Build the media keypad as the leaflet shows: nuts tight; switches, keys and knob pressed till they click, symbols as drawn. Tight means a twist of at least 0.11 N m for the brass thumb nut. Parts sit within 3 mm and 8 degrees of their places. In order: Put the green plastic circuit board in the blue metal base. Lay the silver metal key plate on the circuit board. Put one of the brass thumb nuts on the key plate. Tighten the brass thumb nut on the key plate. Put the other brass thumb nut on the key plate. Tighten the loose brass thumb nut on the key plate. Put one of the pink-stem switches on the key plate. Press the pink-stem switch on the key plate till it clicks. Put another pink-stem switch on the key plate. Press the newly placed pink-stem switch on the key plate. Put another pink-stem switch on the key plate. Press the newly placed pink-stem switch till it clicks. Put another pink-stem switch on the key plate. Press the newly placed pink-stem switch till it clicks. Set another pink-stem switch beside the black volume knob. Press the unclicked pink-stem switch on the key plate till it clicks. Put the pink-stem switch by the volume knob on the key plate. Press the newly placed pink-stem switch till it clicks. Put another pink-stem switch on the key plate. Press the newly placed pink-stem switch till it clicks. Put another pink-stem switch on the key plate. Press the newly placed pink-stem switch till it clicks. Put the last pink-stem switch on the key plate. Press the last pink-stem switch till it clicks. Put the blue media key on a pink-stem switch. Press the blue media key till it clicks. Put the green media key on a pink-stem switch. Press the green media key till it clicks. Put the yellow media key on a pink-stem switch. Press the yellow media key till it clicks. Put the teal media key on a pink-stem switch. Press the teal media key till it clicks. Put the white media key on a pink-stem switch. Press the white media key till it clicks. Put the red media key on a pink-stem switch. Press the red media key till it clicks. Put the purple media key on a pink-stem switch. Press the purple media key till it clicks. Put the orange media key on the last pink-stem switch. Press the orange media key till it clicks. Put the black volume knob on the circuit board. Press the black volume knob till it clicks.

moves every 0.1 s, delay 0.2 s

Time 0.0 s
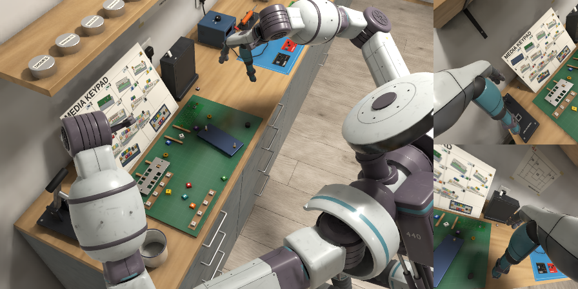C551 R523717515500600500430500572119t521486652i530630654m506630655e640697546 L423701400500600500569500428119t521514652i530370654m506370654e474722302

hold
B500500505
B500500518
B500500535
B500500551
B500500561
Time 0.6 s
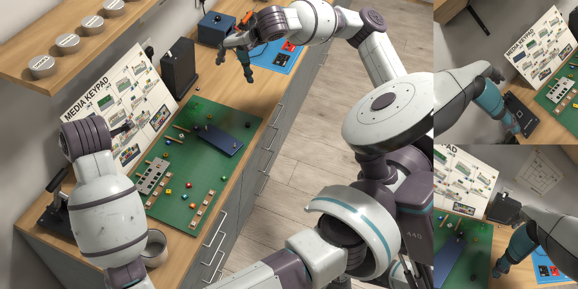C551 R518717511500600500428500569119t521486652i530630654m506630655e636697546 L422701393500600500572500430119t521514652i530370654m506370654e475722299

B500500566
B500500565
B500500559
B500500548
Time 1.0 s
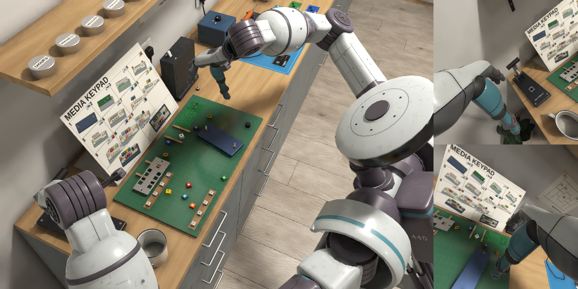C551 R495717487501600500416500555119t521486652i530630654m506630655e607697543 L422701353500600500583500445119t521514652i530370654m506370654e491722272

B500500534
B500500516
hold
hold
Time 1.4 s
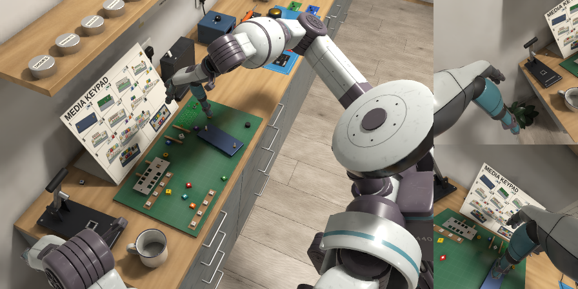C551 R482716467501600501410500544119t521486652i530630654m506630655e582697537 L427701325500600501590501456119t521514652i530370654m506370654e508722252

R500500501500500500500 L500499501500500500500 B500500501
R500500499 Li498500500m500515500
Li495500500m500547489
Li493500499m502568461
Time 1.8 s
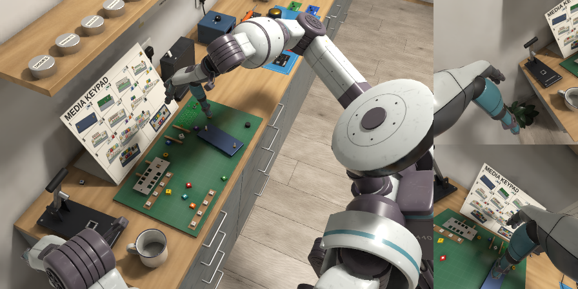C551 R482717468501600501410500544119t521486652i530630654m506630655e581697536 L427701325500600501590501456119t521514652i530370654m506370654e508722251

Li494500499m503557442
Lm503529451
hold
hold
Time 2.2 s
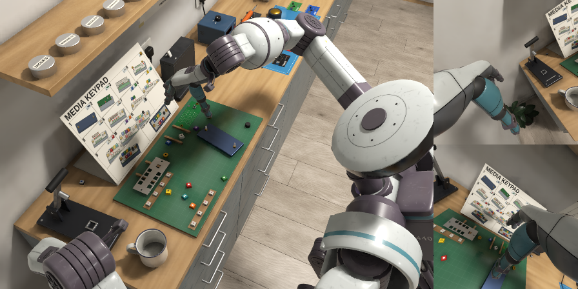C551 R482717467501600501410500544119t521486652i530630654m506630655e581697536 L427701325500600501590501456087t521514652i523371653m508442608e509722250

hold
hold
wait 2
R503500504 L498501506500501500500t500498501i500510502
R507500509 L497501514500503500500t500494501i500513502
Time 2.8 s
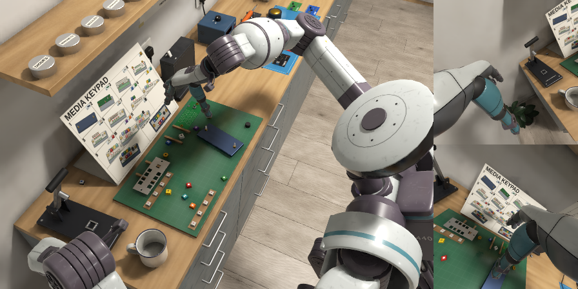C551 R482717467501600501410500544119t521486652i530630654m506630655e581697536 L427701325500600501590501456085t522514652i522371653m508446593e509722250

R512500517 L494500525500505500500t500491501i500515501
R517500523 L492500534500507500500t500489501i500512500
R524500528500501500500e532504515 L491501544500509500500t500489501i500511500
R528501531e538505517 L491502551500511500500i500511497e472502534
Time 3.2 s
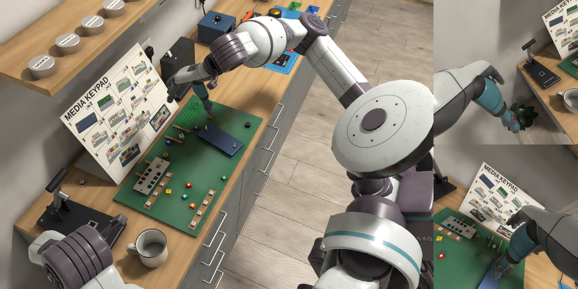C551 R484716471501600501410500544119t521486652i530630654m506630655e584698538 L426701330500600501588501452075t522510653i522384654m508446593e505723254

R530500532e540507516 L492502555500511500500t499496498i500511491
R531499532e543506515 L493502555500511501500t499494499i501510486
R532501531499501499500 L495505555500511501500t500491499i503509484
R532500530 L496506555500511500500t500491499i502509490
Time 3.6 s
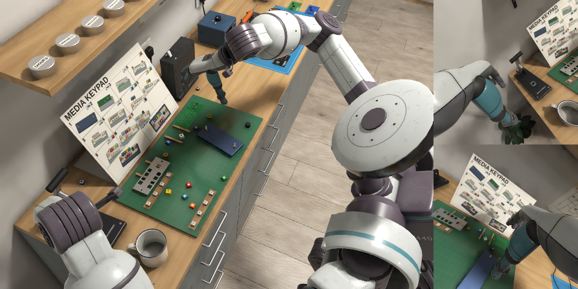C551 R496716484500600501410500544119t521486652i530630654m506630655e600701545 L422702351500600501580500440055t522498654i522399651m508446593e493724269

R533500529500501500500 L497506555500511500500t501490493i501504495
R533500528 L499506555500512500500t502489485i500503499
R534500526 L501506555500512500500t502488482i500503500e484500537
R535500525500501499500 L503506555500511500500t501490487i500503500e486499536
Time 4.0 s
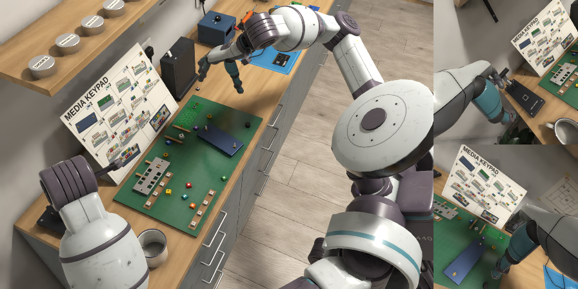C551 R510717497500600500411500545119t521486652i530630654m506630655e619704550 L420704375500600500568500427039t522487652i525410636m508446593e483725285

R536500525e546505502 L504507555501511501500t500496498i500501500e487501537
R536500524e547505500 L505509555501511501500t500500502i501503499m500500498e489504537
R536500523500501500500 L507510554500511500500t500503500i500500499m500500499e490503539
R537500522 L508510554500511500500t501499497e491502540
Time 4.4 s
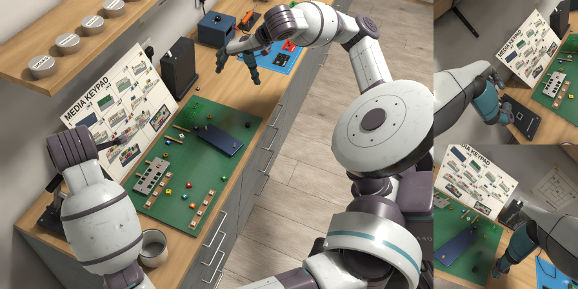C551 R525717508500600501411500546119t521486652i530630654m506630655e638708552 L421707399500600500555500416024t523474635i525413636m508446593e476725302

R538500520 L509510555501511500500t501498496i500499500m500500501e493503539
R538500519 L511511554501511500500t501497498e494503540
R538500518500501499500 L513511553500511501500t500499499e496503539
R538500518 L514513553500511501500t500497500i500502500m500500499e497503539
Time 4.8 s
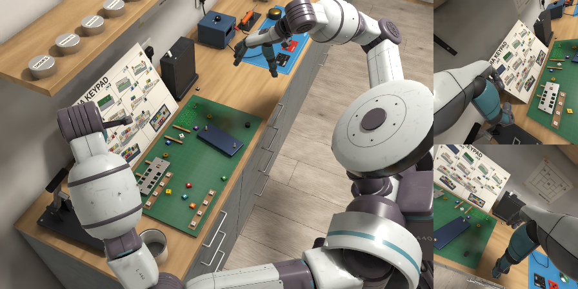C551 R541717517500600501412500547119t521486652i530630654m506630655e659711551 L424711423501600500540500408024t524474634i525413635m508446592e472726320

R539500517499501500500 L516513553501511500500t500499500i500500501m501500500e499504538
R539500515499501500500 L518514553501512500500t500499500i500501500m500500499e500503539
R540499514 L519514552500512500500t500499500i500499500m500500501
R540500513500501499500 L520515552500511500500
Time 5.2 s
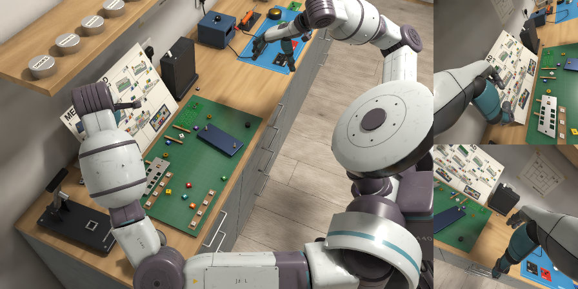C551 R558717525500600500412500548119t521486652i530630654m506630655e678715546 L430716446501600500524500403021t524472633i525414635m509446592e471727337

R540500512 L521515552501511501500
R540500511500501500500 L523516551501511501500
R540500509 L525517549500511500500
R540500508e533513477 L526518549500511500500e509502538
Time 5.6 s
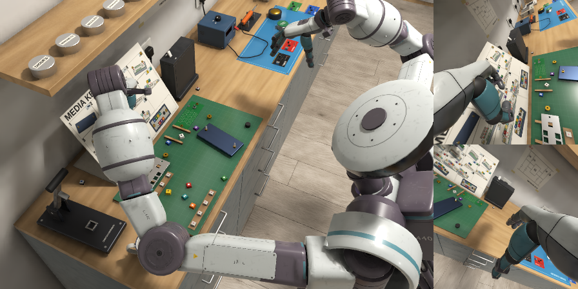C551 R575717531500600500413500549119t521486652i530630654m506630655e696719538 L438722469500600500507500400021t524471633i525413635m509446593e472728355

R541500507e531515477 L527518549501511500500e510502537
R541500507499501499500 L528518548501511500500e512503538
R541500506 L530520547500511500500
R540500504500501500500 L531520546500511501500
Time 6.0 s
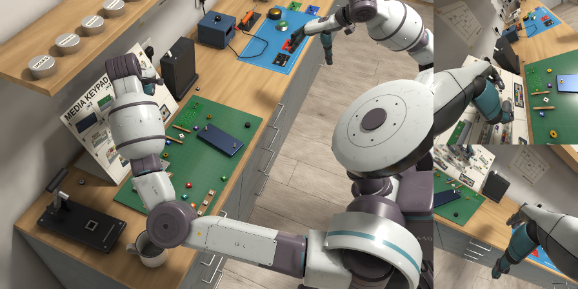C551 R592717535500600501413499549119t521486652i530630654m506630655e712724527 L449730490500600499490500401021t524471633i525413635m509446593e476730372

R540500503500501500500e525514474 L533521545501511501500
R540500502e523516474 L533521543501511500500
R535500501e518515478 L530519538500510500500
R529500500500501499500 L525516531500508500500e514496524
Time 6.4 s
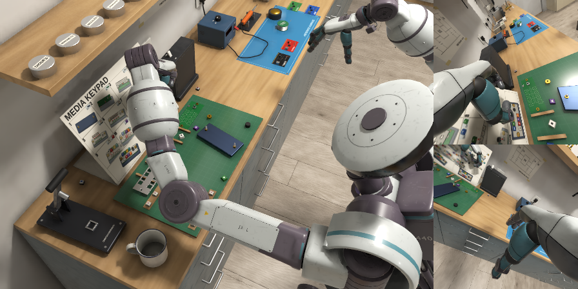C551 R610717536500600500414500551119t521486652i530630654m506630655e724730515 L463739510500600499473499404021t524471633i525413635m509446593e483731390

R520500500 L518511522501506500500e507491512
R513500499 L512507513501504500500e502489505
R506499499 L505503506e500493501
hold
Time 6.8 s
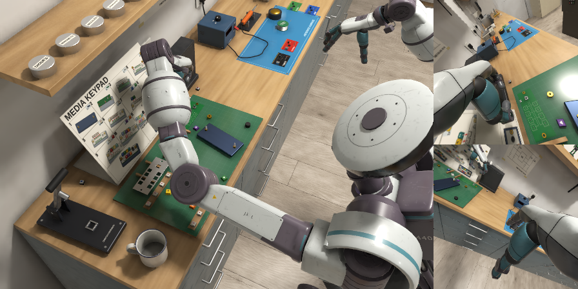C551 R623717537500600500414500551119t521486652i530630654m506630655e731736507 L474746524500600499461499408021t524471633i525413635m509446593e489730401

hold
hold
hold
L500500500
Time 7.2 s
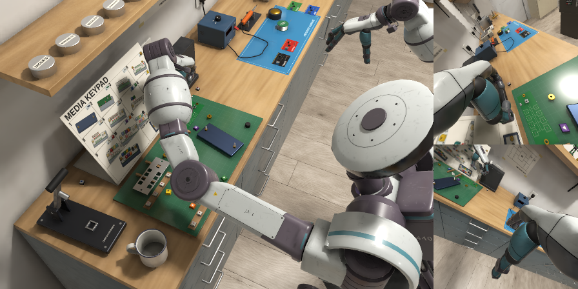C551 R625717537500600500414500551119t521486652i530630654m506630655e731736506 L476747526500600500460500409021t524471633i525413635m509446593e489728401

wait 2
L503505500
L506511501500501500500e498502496
L510522502500502500500e497505493
L512529502500502500500e498513494
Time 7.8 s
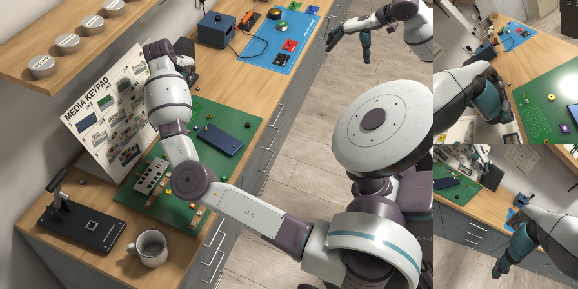C551 R625717537500600500414500551119t521486652i530630654m506630655e731736506 L476747526500600500460500408021t524471633i525413635m509446593e489729401

L511534501500502500500e499519495
L507531501e499518496
L503523500
L501515500
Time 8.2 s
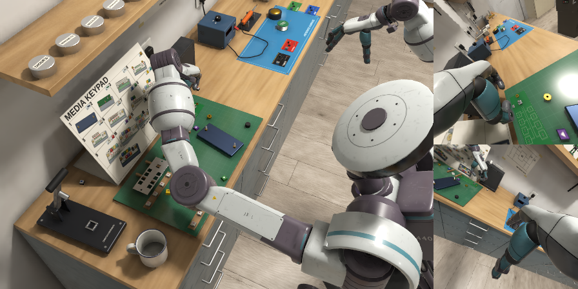C551 R625717537500600500414500551119t521486652i530630654m506630655e731736506 L480759527500600500457500410021t524471633i525413635m509446593e488733399

R500500500 L500507500
hold
hold
hold
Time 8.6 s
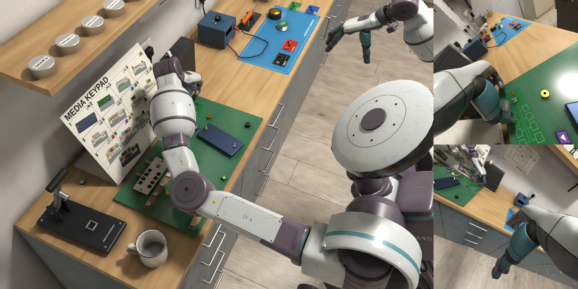C551 R625717537500600500414500551119t521486652i530630654m506630655e731736506 L481766527500600500457500410021t524471633i525413635m509446593e488738398

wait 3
L505503497
L510507494
L507512495
L503515499
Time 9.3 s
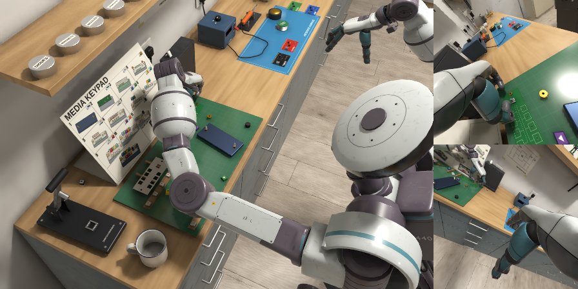C551 R625717537500600500414500551119t521486652i530630654m506630655e731736506 L483767526500600500457500410021t524471633i525413635m509446593e488738397

L501515501
L500511501
L500507500
hold
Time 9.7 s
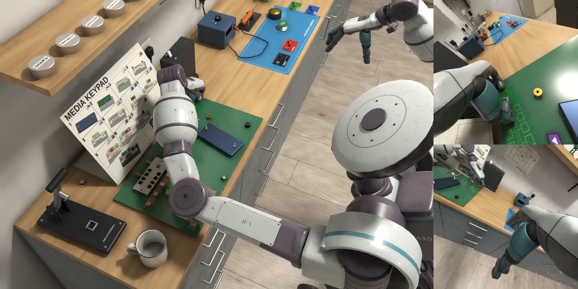C551 R625717537500600500414500551119t521486652i530630654m506630655e731736506 L484772525500600500457500410021t524471633i525413635m509446593e488742395

hold
L499504500t500501501i500500501
L500501500
L500499499
L500498498t500501501
L500498498i500499501
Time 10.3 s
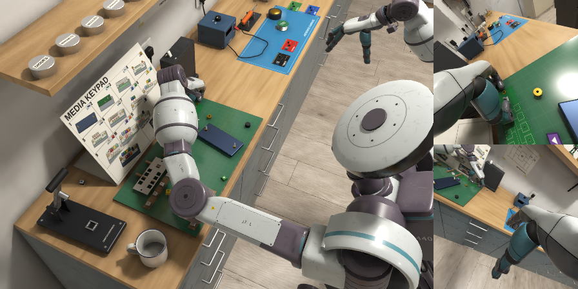C551 R625717537500600500414500552119t521486652i530630654m506630655e731736506 L484772525500600500457500410021t524471633i525413635m509446593e488743396

hold
Lt500499500i499500500
Li500500499
Lt500498499i500503499
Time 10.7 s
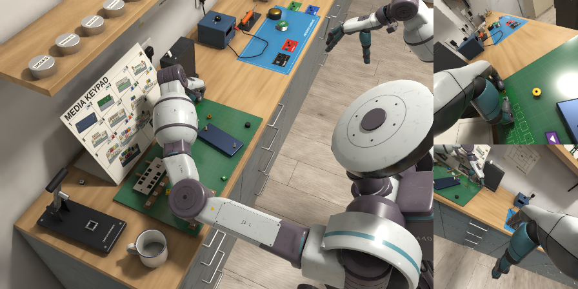C551 R625717537500600500414500551119t521486652i530630654m506630655e731736506 L484771524500600500457500410022t524471634i525412636m509446593e487743395

Lt500495500i501505500
hold
Li501505500
Lt500503500i500505500
Lt500501499i500503499m500500499
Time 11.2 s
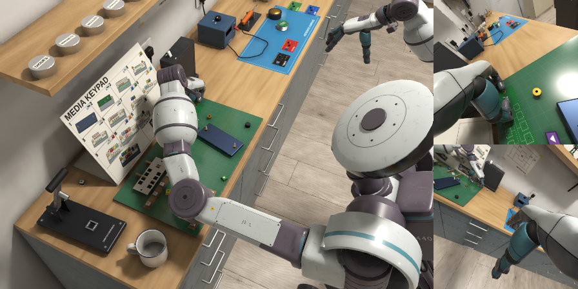C551 R625717537500600500414500551119t521486652i530630654m506630655e731736506 L484771524500600500457500410015t524467634i526417636m509446593e487742395

Lt500498498i500503498m500500497
Lt501494498i501503498m500501496
L500499500i501504498m500501496
L500496500t500495498i501506498m500500496
L500490500t500495498i501507498
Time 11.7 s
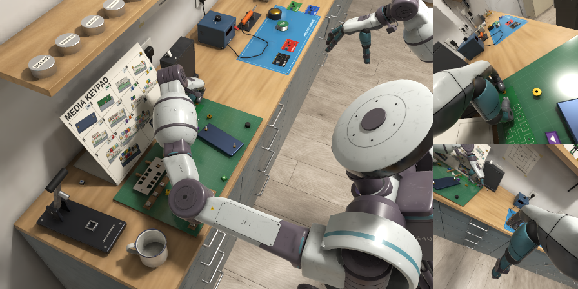C551 R625717537500600500414500551119t521486652i530630654m506630655e731736506 L484771524500600500457500410015t524468633i526418635m509446591e487742395

L500481500t500494498m500499497e499488501
L501474499500499500500e497483499
L503474490500492500500t501493497i501508497m500500498
L505479481500485500500t501491497i501510497m500500498
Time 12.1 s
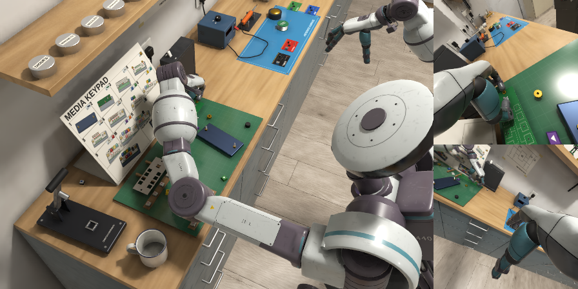C551 R624717537500600500414500551119t521486652i530630654m506630655e731736506 L484767524500600500457500410015t524467634i526418636m509446587e487740395

L506488473500479500500
L507495470500476500500t501490496i502511495m500500498
L507500468500475500500
L508500469500475500500
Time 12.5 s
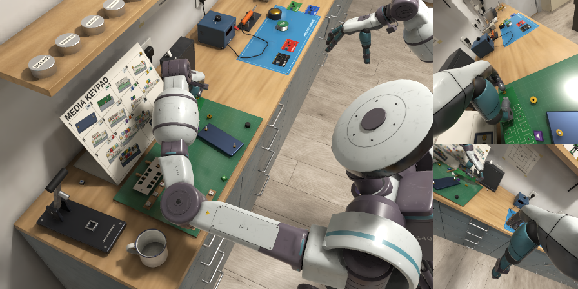C551 R625717537500600500414500551119t521486652i530630654m506630655e731736506 L486758517499600500476500403015t524467634i526419636m509445584e482736385

L508500469500475499500t501488495i502512494m500500498e490496467
L508500469500475499500
L508499468500475500500
L508500468499475500500t502487495i503513494m500499499
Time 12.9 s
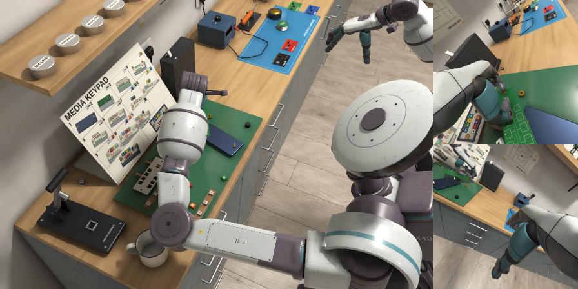C551 R625717537500600500414500551119t521486652i530630654m506630655e731736506 L489758504499600500514500401015t524467634i526419636m509445583e476737369

L507500469499474500500
L508500470499475500500t502486494i502514493m500499498
L508500471499476500500e497493491
L507500473499478500500
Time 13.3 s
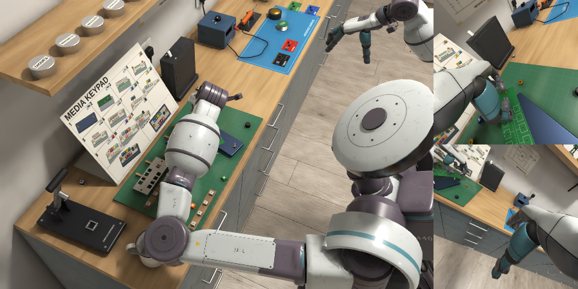C551 R625717537500600500414500551119t521486652i530630654m506630655e731736506 L493758490500600501550501413015t523467634i527419636m509445581e474736360

L504500480498484500500
L503501488498490500500
hold
L501501499t502487495i502513494m500500499
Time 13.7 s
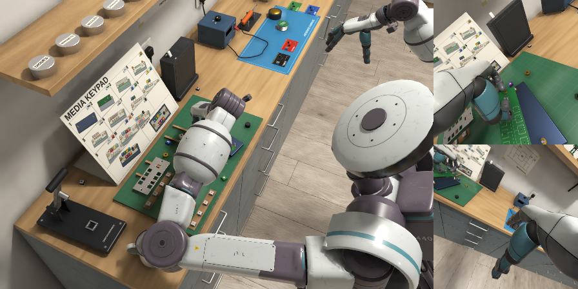C551 R625717537500600500414500551119t521486652i530630654m506630655e731736506 L495758478499600501574501433015t523467634i526419636m509444579e473735356

Lt502492496i502509496
L500500500499500500500t502494497i501507497
hold
hold
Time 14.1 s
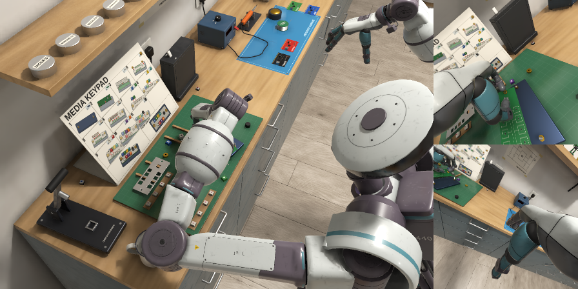C551 R625717537500600500414500551119t521486652i530630654m506630655e731736506 L496758477499600500577501436015t524467634i526419636m509444579e473734356

hold
L500500505501498498500
L501501510503495497500
L502502515504494495500
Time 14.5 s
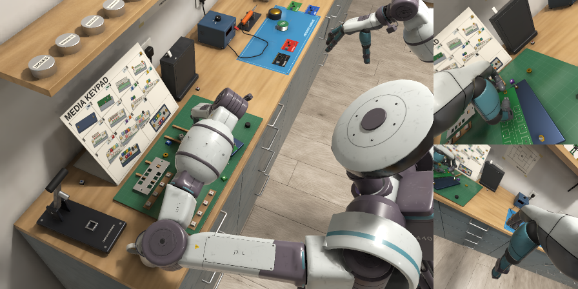C551 R625717537500600500414500551119t521486652i530630654m506630655e731736506 L496758477499600500577500436015t524467634i526419636m509444578e473734357

L503502518505493494500
L503504515505494495500
L502505509503496497500
L500503504
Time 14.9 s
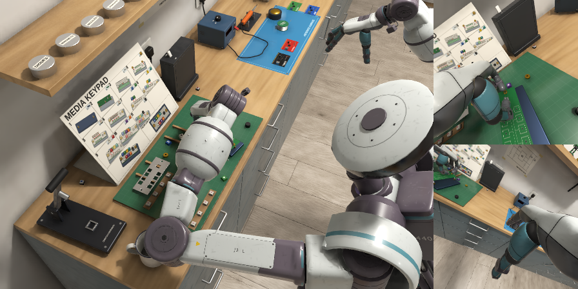C551 R625717537500600500414500551119t521486652i530630654m506630655e731736506 L497759483506600506582498443015t524467634i526419636m509444578e474737361

L500503502501499500500
hold
hold
L499502500
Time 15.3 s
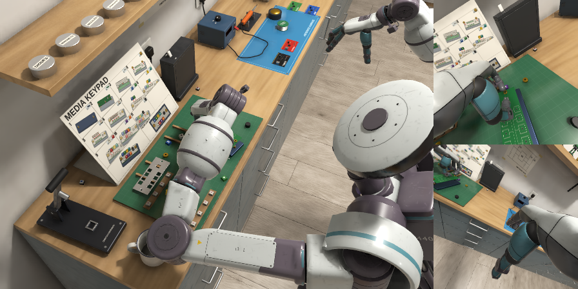C551 R625717536500600500414500551119t521486652i530630654m506630655e731736506 L497760486508599509584498446015t524467634i526419636m509444578e475739363

hold
hold
L499504501500502500500
L499506501500503500500
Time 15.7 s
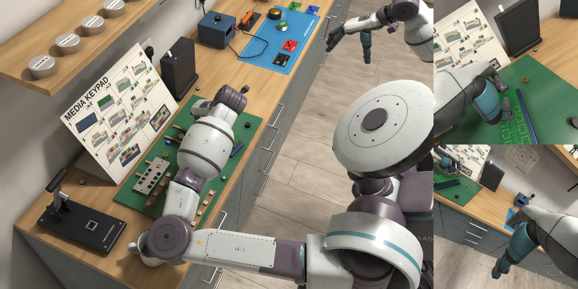C551 R625717537500600500414500551119t521486652i530630654m506630655e731736506 L498760486508599509584498446015t524467634i526419636m509444578e475740363

L499507500
L499508500
L498510500e500502499
L498512501e500503498
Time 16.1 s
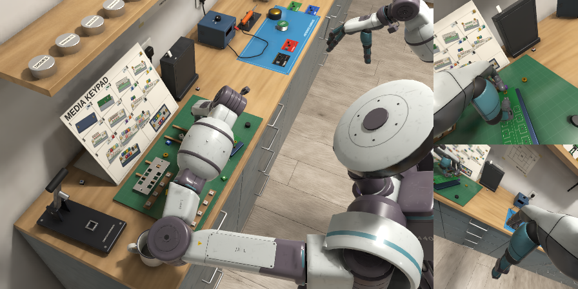C551 R625717537500600500414500551119t521486652i530630654m506630655e731736506 L498761486507599509583499444015t524467634i526419636m509444578e475740362

L498512501
L499514501t501493497i502509496
L499512501t501491497i502510496
Lt501490497i502512495
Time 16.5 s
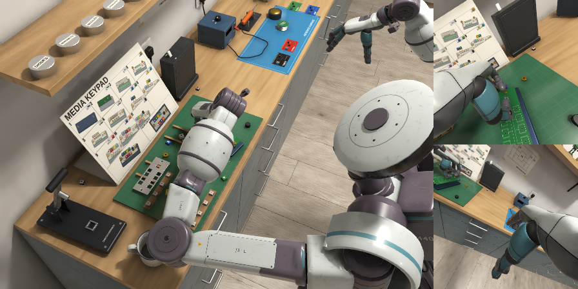C551 R625717537500600500414500551119t521486652i530630654m506630655e731736506 L498763486507599509583499444015t525467633i526419636m509444578e475741361

Lt501489496i502514494
Lt501488495i503515493
Lt501487495
hold
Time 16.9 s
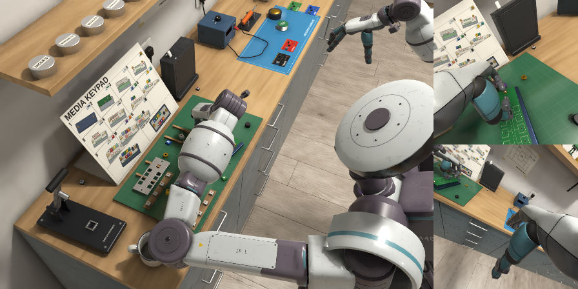C551 R626717536500600500414500551119t521486652i530630654m506630655e731736506 L498764486507599509583500444015t524466633i526418636m509444578e475741361

hold
L499504501
L499501501
L499498501
L500494501
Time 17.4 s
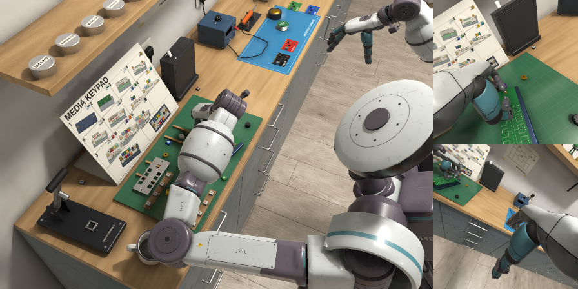C551 R625717537500600500414500552119t521486652i530630654m506630655e731736506 L498764486508599509583499444015t524466633i526418636m509444578e475742361

L501491501
L501491501
L500492501
L499493499
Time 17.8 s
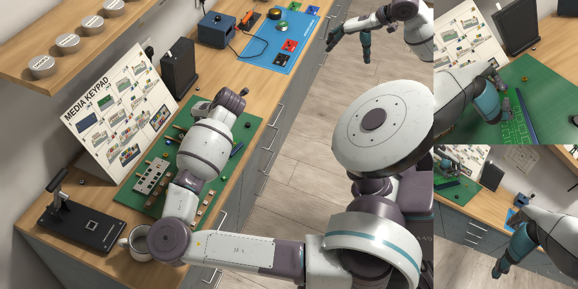C551 R625716537500600500414500552119t521486652i530630654m506630655e731736506 L497762486508599509583499444015t525467634i526419636m509444578e475741362

L498494494
L498495489t501490496i501511495
L497498485t501494497i501507497e497497486
L496500484500499500500
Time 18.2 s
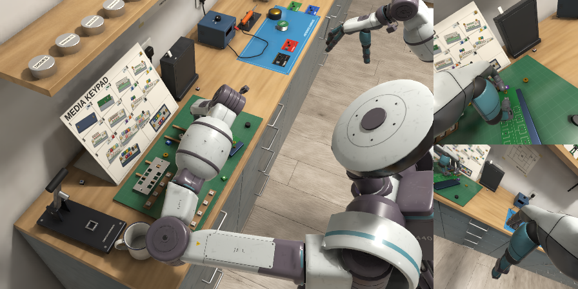C551 R625717537500600500414500551119t521486652i530630654m506630655e731736506 L497759485508599509583498444015t524467634i526419636m509444578e475739362

L496501485
L497501488
L498501493499500500500
hold
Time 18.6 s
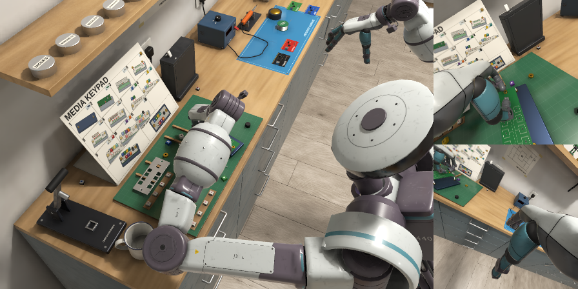C551 R625717537500600500414500551119t521486652i530630654m506630655e731736506 L495758478508599510583499445015t525467634i526419636m509444578e473739355

hold
hold
hold
hold
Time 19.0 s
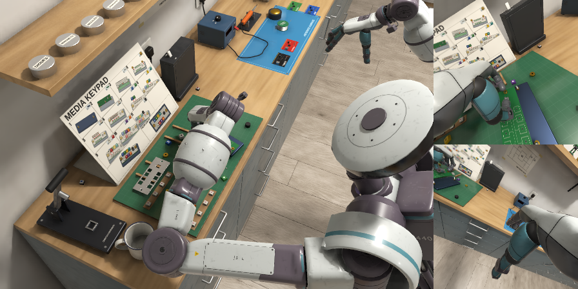C551 R625717537500600500414500551119t521486652i530630654m506630655e731736506 L495759477508599509583499445015t525467634i526419636m509444578e473739354

hold
L502500505
L503501511
L504502517501500499500
L504503519501500498500
L503504515
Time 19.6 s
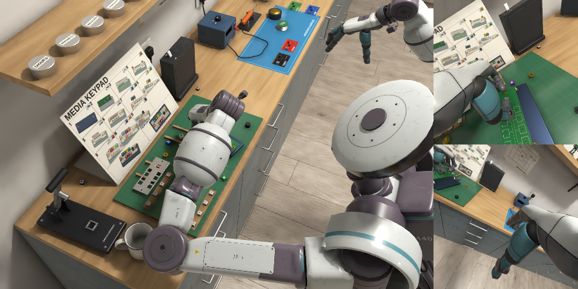C551 R625717537500600500414500551119t521486652i530630654m506630655e731736506 L496759479508599509583498445015t525467634i526419636m509444578e474739356

L502505510e501500507
L501504505501500500500
hold
hold
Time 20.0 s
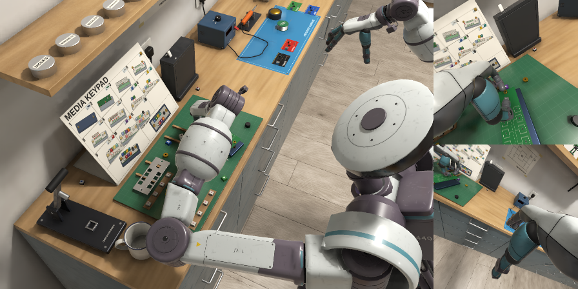C551 R625717537501600500414500551119t521486652i530630654m506630655e731736506 L497760486510599509583497445015t525467634i526419636m509444578e475740362

hold
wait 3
L500502500
L501504500
L501505500
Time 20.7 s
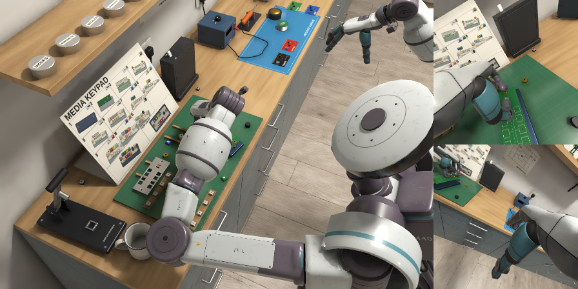C551 R625717537500600500414500551119t521486652i530630654m506630655e731736506 L497761486510599510583498445015t525467634i526419636m509444578e475740362

L500505500
L500506500
L500509500t500492497i501509496
L500511500t500491496i501510496
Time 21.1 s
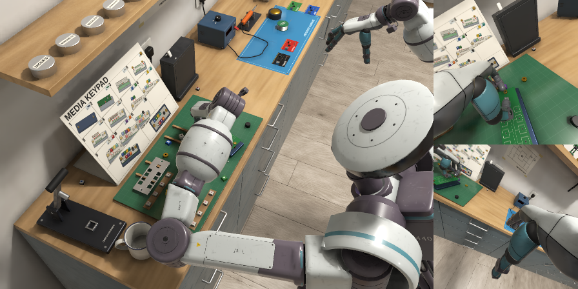C551 R625717537500600500414500551119t521486652i530630654m506630655e731736506 L497762486509599510583498445015t525467634i526419635m509444578e475741362

L500512500t500489496i502511496
L500510501t501488495i502513495
L500502500t501487495i503514493
Li503515493
